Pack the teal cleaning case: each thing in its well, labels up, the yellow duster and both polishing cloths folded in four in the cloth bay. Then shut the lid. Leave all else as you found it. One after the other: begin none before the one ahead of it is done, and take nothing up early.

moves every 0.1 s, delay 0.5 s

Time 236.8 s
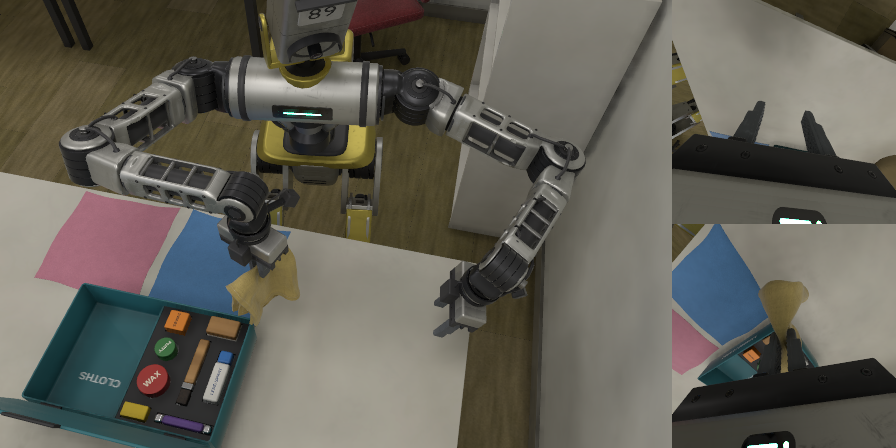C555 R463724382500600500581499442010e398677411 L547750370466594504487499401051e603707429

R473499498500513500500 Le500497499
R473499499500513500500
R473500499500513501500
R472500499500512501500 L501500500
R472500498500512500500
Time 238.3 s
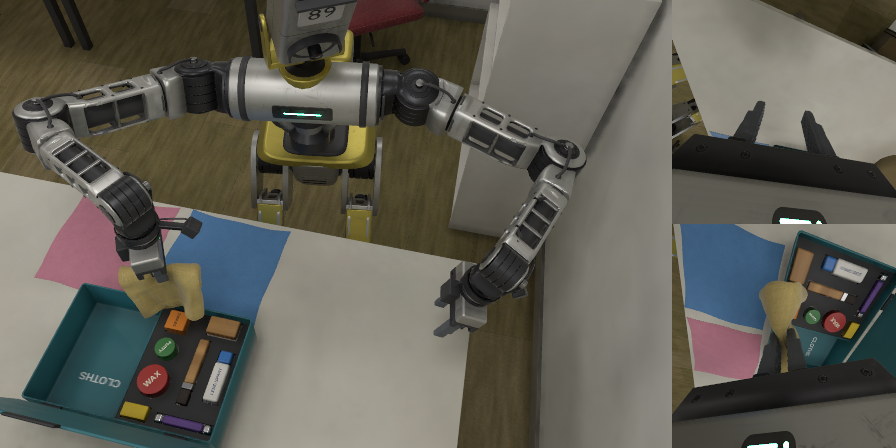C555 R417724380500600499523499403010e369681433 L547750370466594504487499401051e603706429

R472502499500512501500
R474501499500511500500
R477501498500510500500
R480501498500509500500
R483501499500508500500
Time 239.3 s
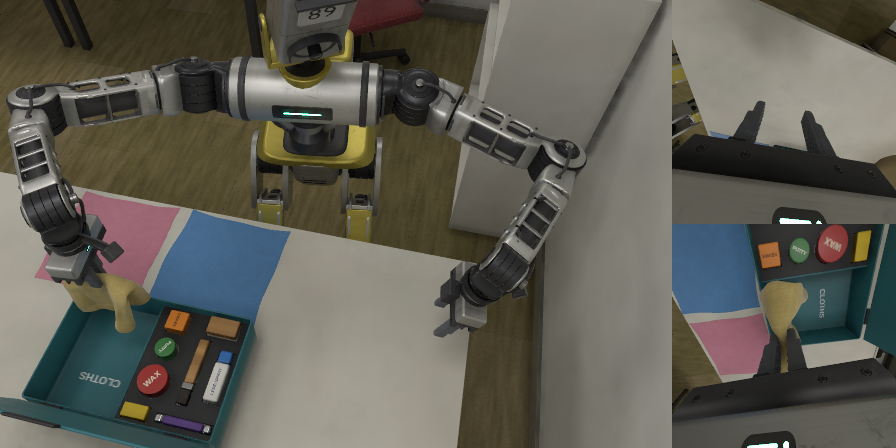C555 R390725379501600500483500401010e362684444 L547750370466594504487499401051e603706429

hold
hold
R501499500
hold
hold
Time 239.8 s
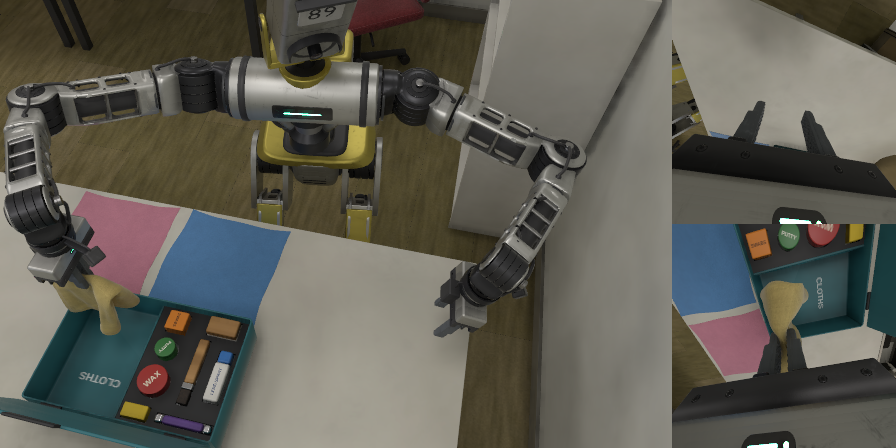C555 R385726378501600500477500403010e361685445 L547750370466594504487499401051e603706429

hold
hold
hold
R500499500
hold
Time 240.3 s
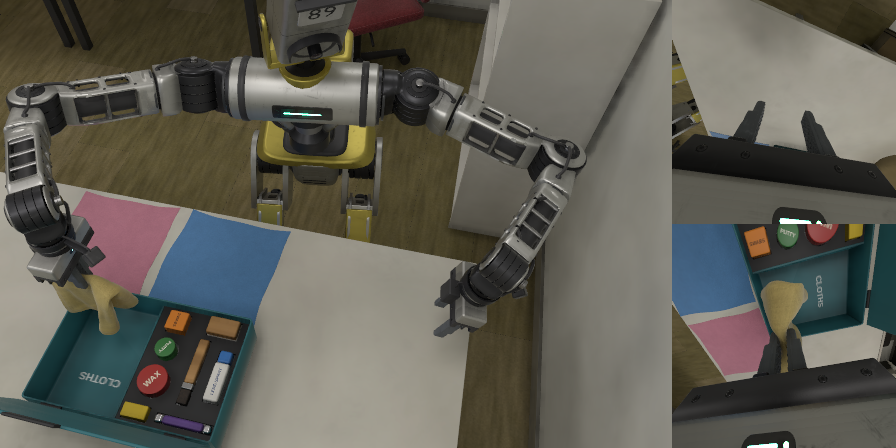C555 R385725379500600500477500403010e361685445 L547750370466594504487499401051e603706429

hold
hold
hold
hold
hold
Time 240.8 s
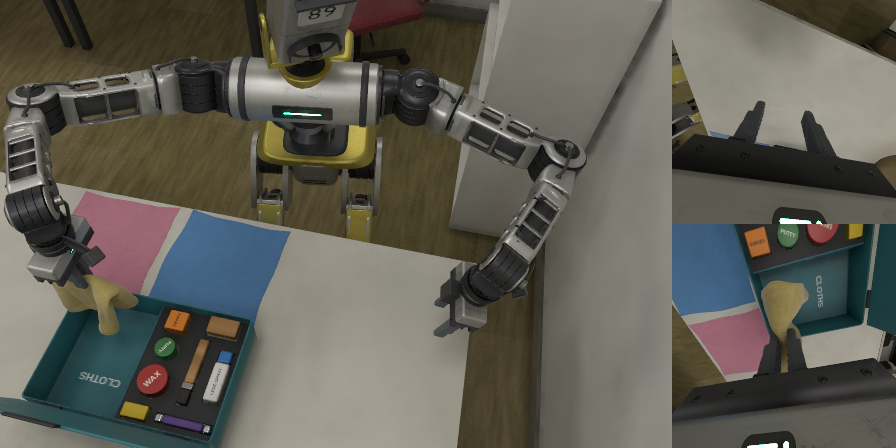C555 R385725379500600500477500403010e361685445 L547750370466594504487499401051e603706429

hold
hold
hold
hold
hold
hold
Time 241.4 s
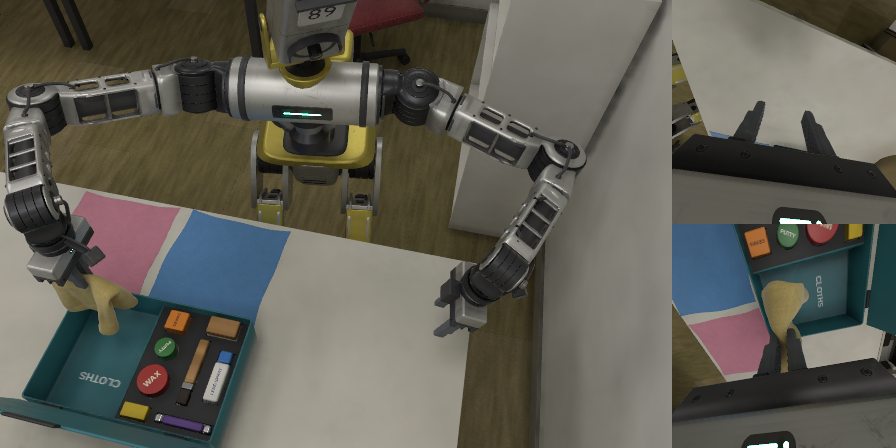C555 R385725378500600500477500403010e361685445 L547750370466594504487499401051e603706429

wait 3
R500501497
R499502493
R498502490499501500500
R497502489
R497503487499500500500
R497504485498500500500
R497504483
R496504482498500500500
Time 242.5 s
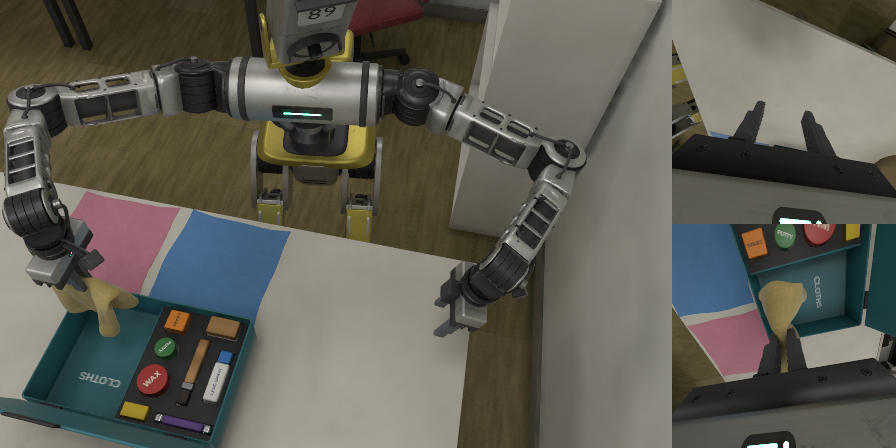C555 R385726377500600500476500403010e362685444 L547750370466594504487499401051e603706429

R496504481498500501500
R496504481
R496504481498500500500
R496505480498500500500
R495506481498501501500
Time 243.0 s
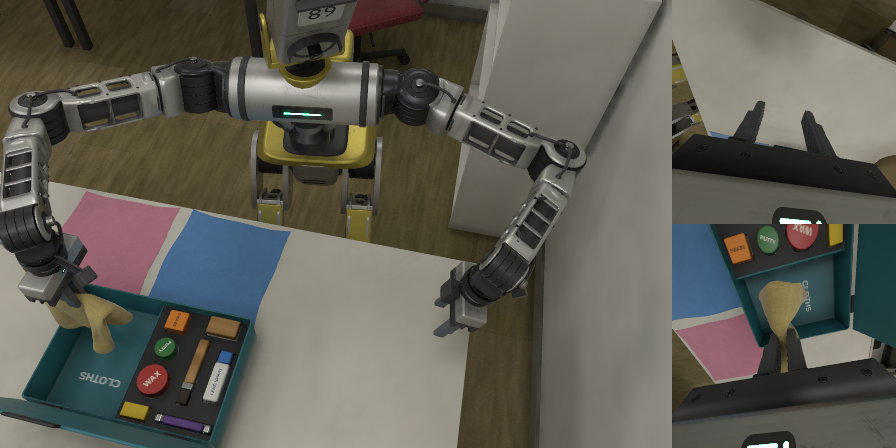C555 R383728369500600497476498403010e364685440 L547750370466594504487499401051e603706429

R496508482498501501500
R496510483
R497511484
R497513486499500500500
R497515488498500500500e505502494
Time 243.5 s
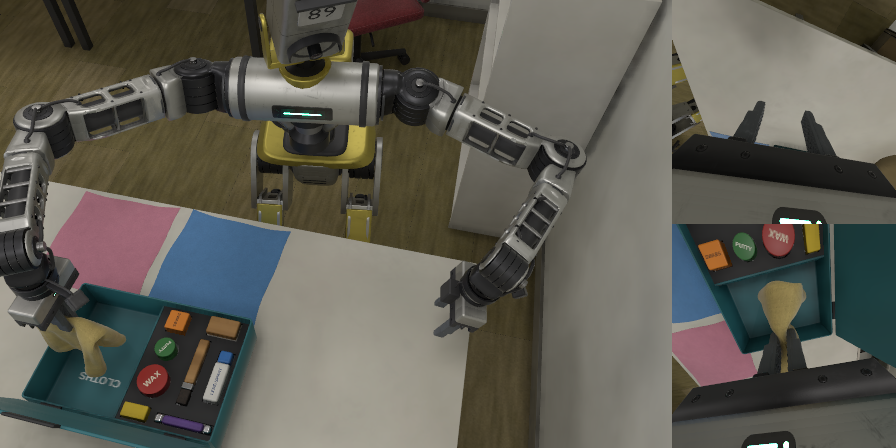C555 R381730359500600495477495403010e368685433 L547750370466594504487499401051e603706429

R497516489
R498516490
R498517491499500501500
R498516492
R498515495
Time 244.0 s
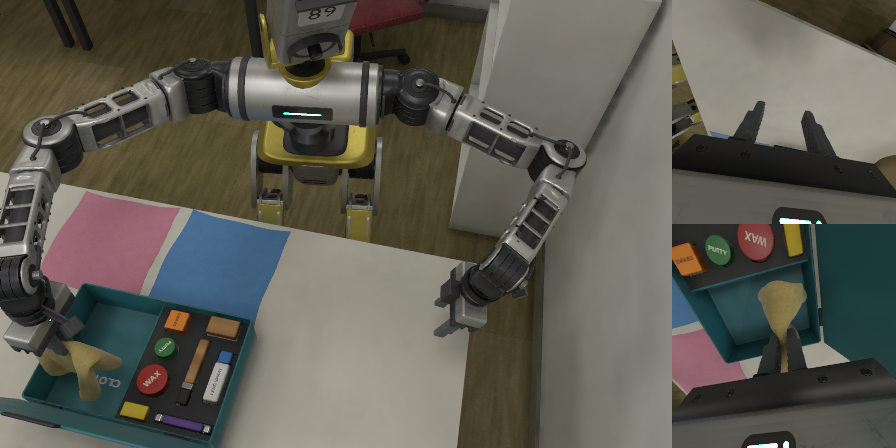C555 R379736350499600493476493403010e373687426 L547750370466594504487499401051e603706429

R499514496
R500512497
R500510498
R499507499
R500506500
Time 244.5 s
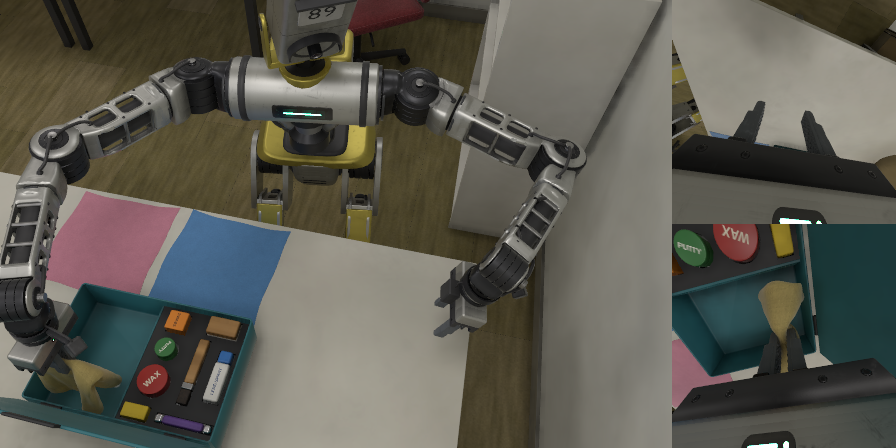C555 R378746345499600492477491403010e376691422 L547750370466594504487499401051e603706429

R500503500
hold
hold
hold
hold
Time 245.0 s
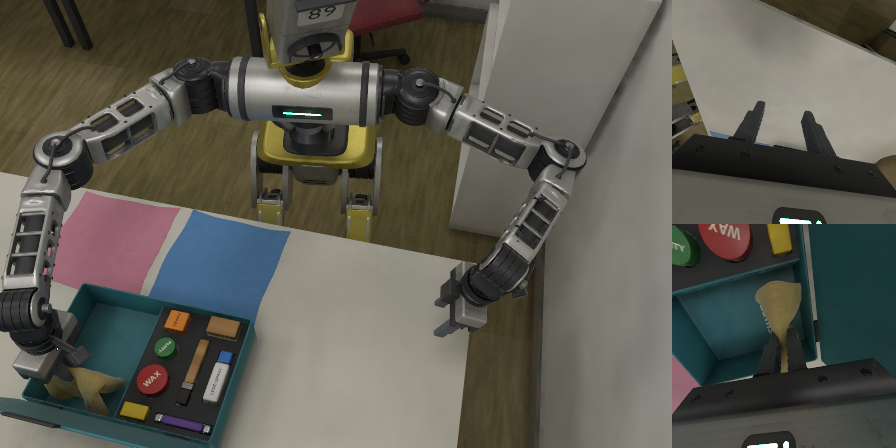C555 R378751345499600491477491403010e377693421 L547750370466594504487499401051e603706429

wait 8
R501500503
R502501506
R502501509
R502501511
R502501513501500500500
R503502514
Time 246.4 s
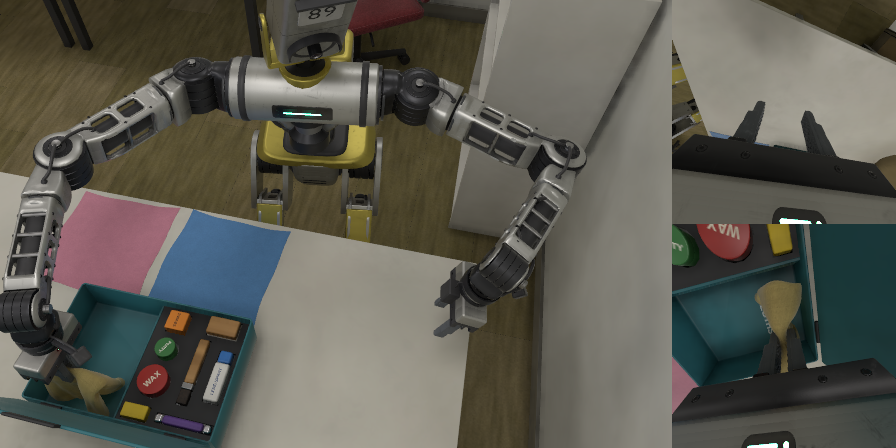C555 R378751345499600491477491403010e377693422 L547750370466594504487499401051e603706429

R504503514
R503503515
R503503514501501499500
R503504514
R503505513501500500500
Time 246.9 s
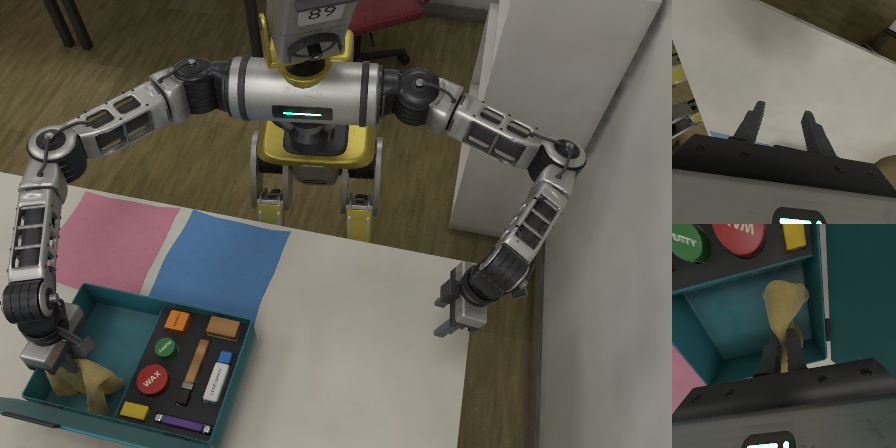C555 R379751350498600492477492403010e372693427 L547750370466594504487499401051e603706429

R503506513
R503506513
R503507513
R503508512501500499500
R503509512
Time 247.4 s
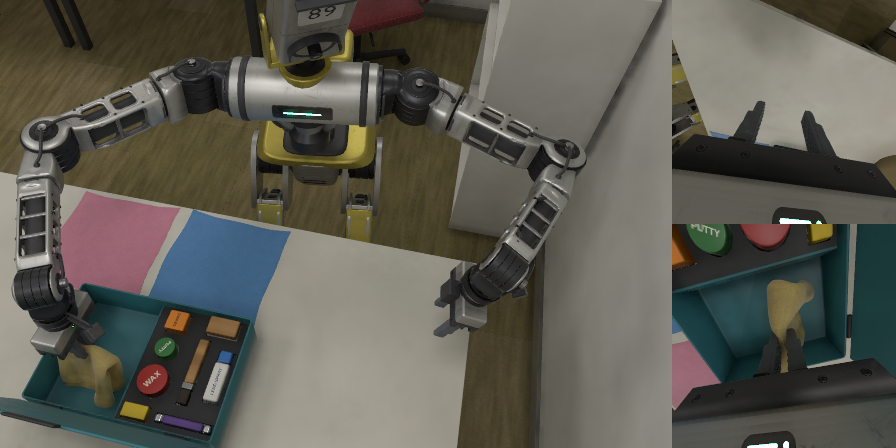C555 R381753358499600493476493403010e367693433 L547750370466594504487499401051e603706429

R503509512
R503508512
R503509511501500500500
R502510511
R502510511
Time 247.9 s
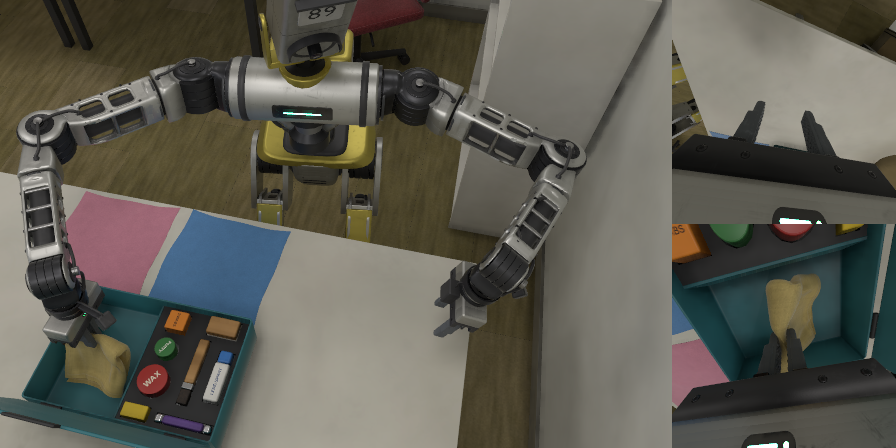C555 R382757365499600494477494403010e364695438 L547750370466594504487499401051e603706429

R502510510501501500500
R503510509
R503511509
R502511510501500500500
R502511510
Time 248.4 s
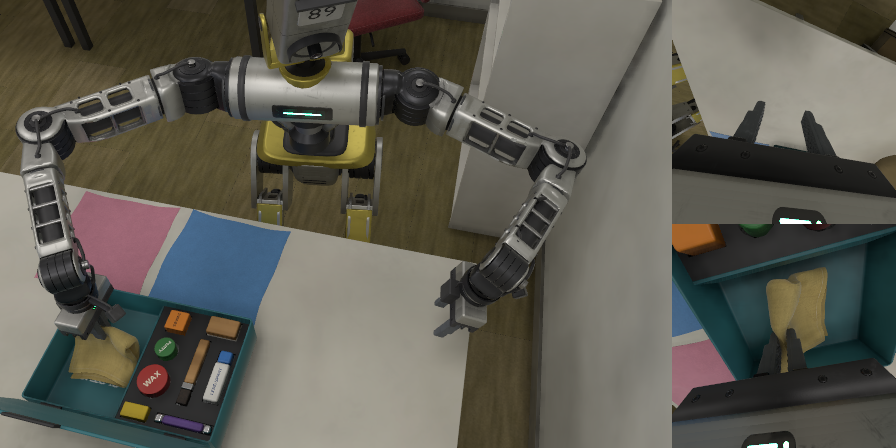C555 R384762371499600495477495403010e362696442 L547750370466594504487499401051e603706429

R502511508502500499500
R502512508
R502511507
R501509506501500500500
R501506504502500500500
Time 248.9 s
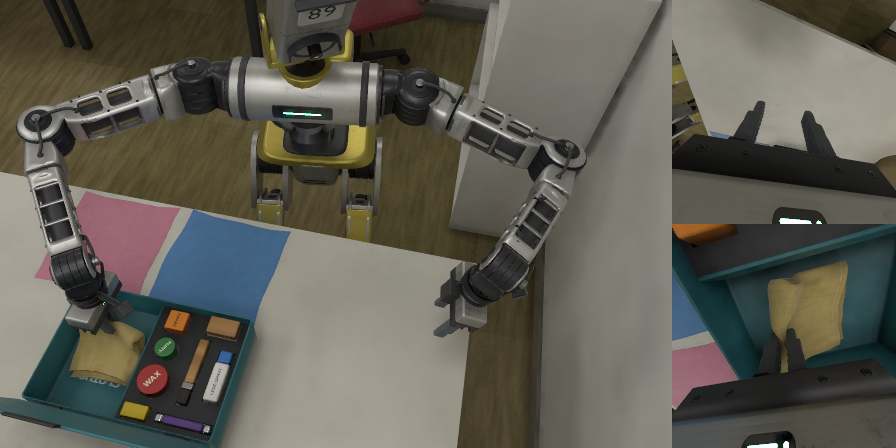C555 R385768376499600497477497403010e361698444 L547750370466594504487499401051e603706429

R501505503
R501503502
hold
hold
R500500500500500500523
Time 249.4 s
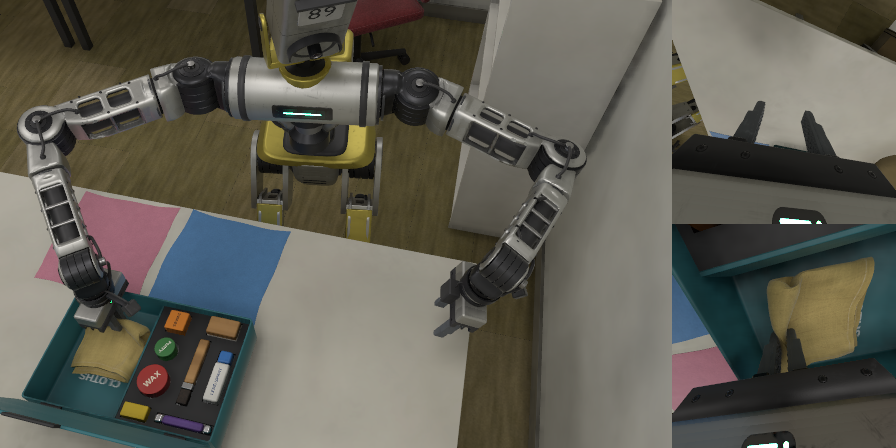C555 R386773379500600499477499403010e360699445 L547750370466594504487499401051e603706429

hold
hold
hold
hold
hold
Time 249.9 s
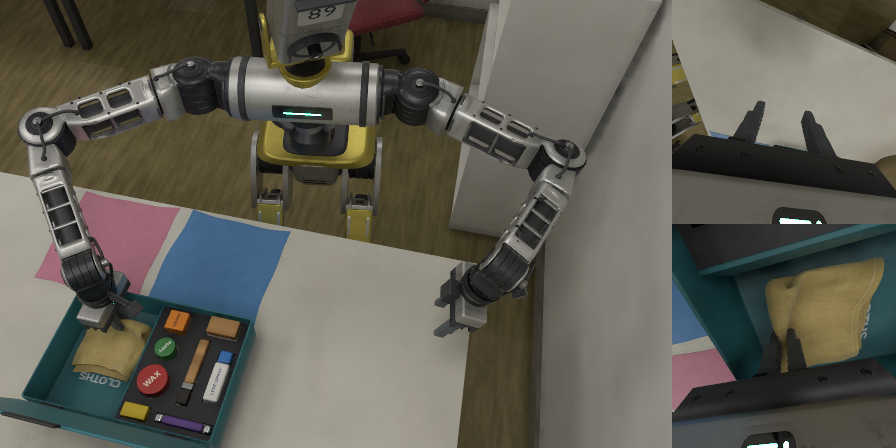C555 R386774380500600500477500403021e360700445 L547750370466594504487499401051e603706429

hold
R500496500
R500491500
R500486500
R500483500e499492501
R500479500e499490502 Le500499500
R500476500
R500474500
R500472500
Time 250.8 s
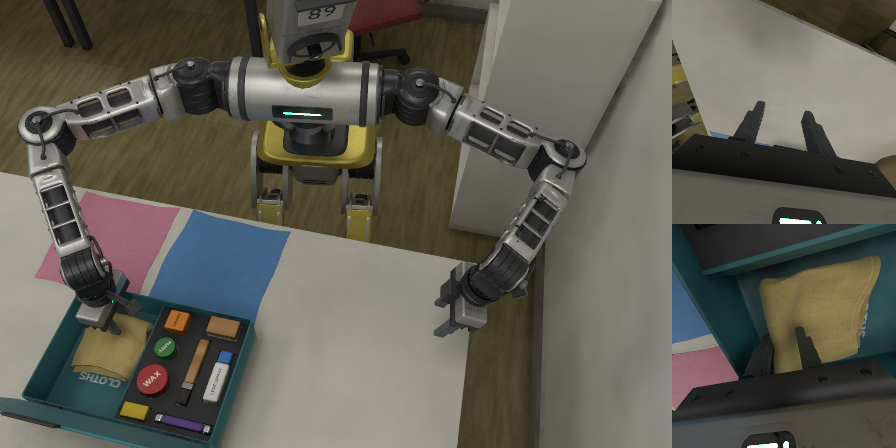C555 R386772380500600500477500403033e360699445 L547750370466594504487499401051e603706429

R499473500
R500476500
R500480500
R500484500
R500487499
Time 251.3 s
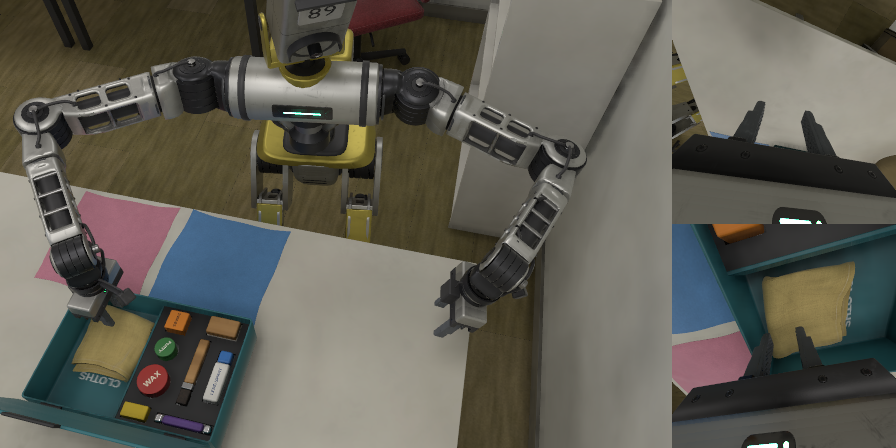C555 R386759380500600500477500403033e360694447 L547750370466594504487499401051e603706429

R500492500
R500496500
hold
hold
hold
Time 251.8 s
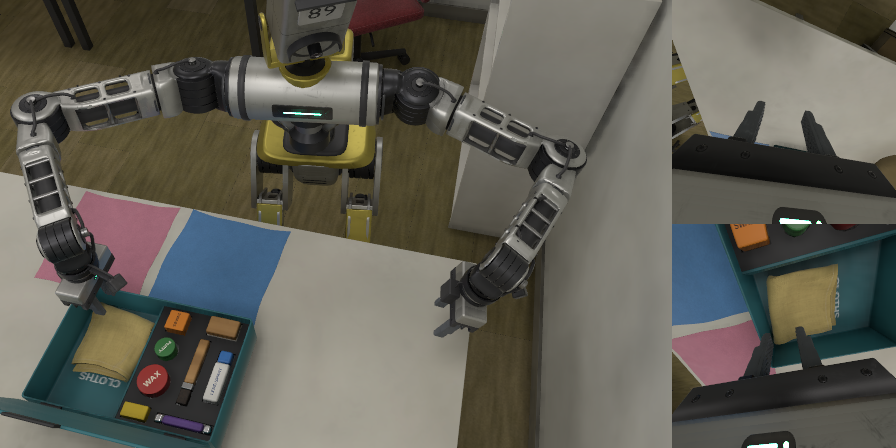C555 R386748380500600500477500403033e359692447 L547750370466594504487499401051e603706429

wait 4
B499500496
B499500485
B500500470
R499501500 L498500499 B500500455
R498501500 L498500499501501500500 B500500443
B500500434
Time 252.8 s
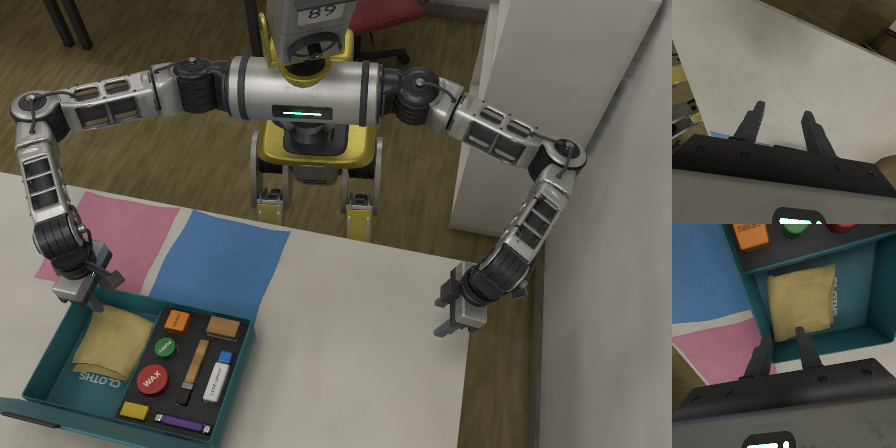C555 R386747380500600500477500403033e359692448 L547750370466594504487499401051e603706428

R499500501500501499500 B500500429
R500500501 L499500500 B500500428
B500500432
L500500500 B500500440
B500500451
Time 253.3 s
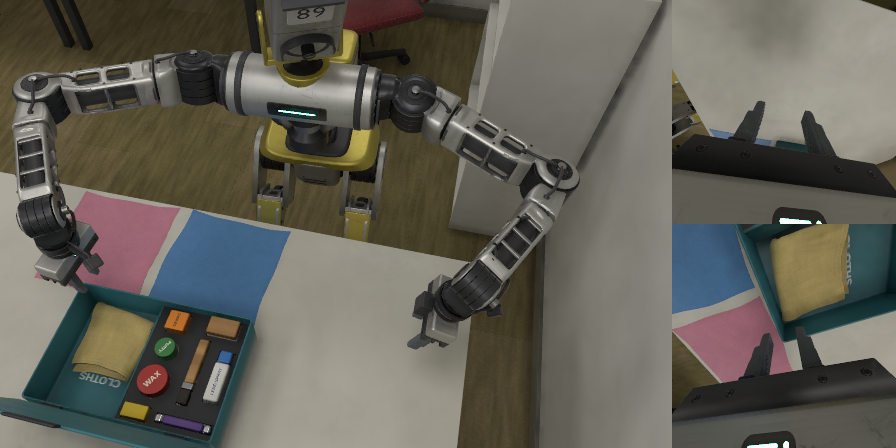C555 R371747396500600500463500407033e355692470 L529750362467594510471500404051e592706408

R501500499 L501500500 B500500465
L501500500 B500500481
hold
R500500499501499500500 L502500500
R500500499
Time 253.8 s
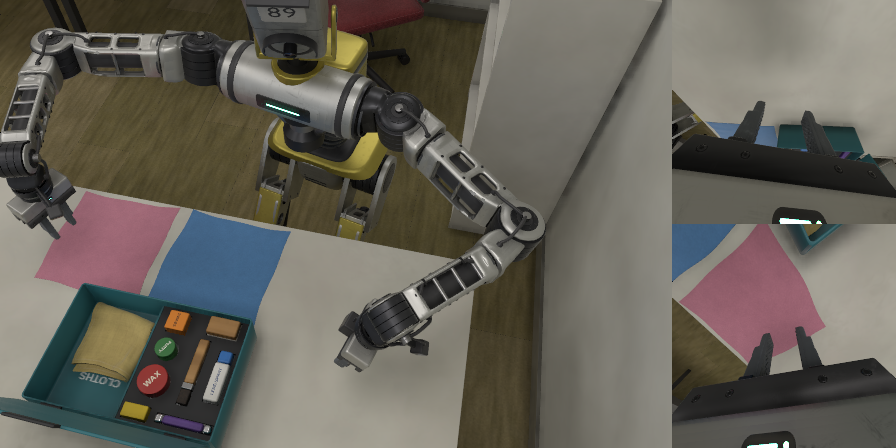C555 R355747424501600499442500419033e355692497 L500750355470594517450500413051e574706388

hold
hold
R504501500500499500518 L498501504500499499500
R509502499500498500500 L495501509499498498500
R514503498500497500500 L492502516499498497500
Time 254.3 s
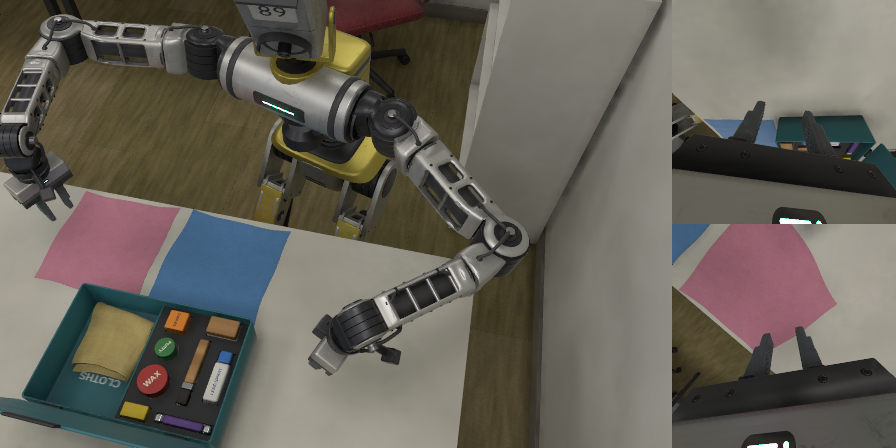C555 R351747433501600500437500422033e356692504 L492750354472594519445500417051e568706383

R519504498500496500500 L490503521498497497500
R524505497500494500500 L487505526498496496500
R528506497500493500500 L485505531498495495500
R531507497500492500500 L483505533498494494500
R533507497500492500500 L483505534497494494500
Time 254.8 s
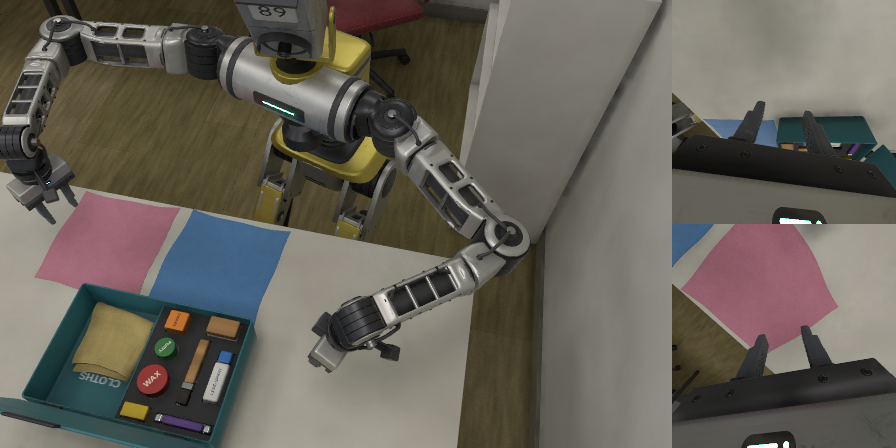C555 R353747433501600500438501421051e356692504 L491750356473594518446500416051e568706383

R534507496500492500500 L483505534497495494500
R534508496500492500500 L483504534498495494500
R534508496499492500500 L483504534498494495500
R534507496499492499500e501498485 L483505534498494495500
R534508496500492499500 L483505534497494494500
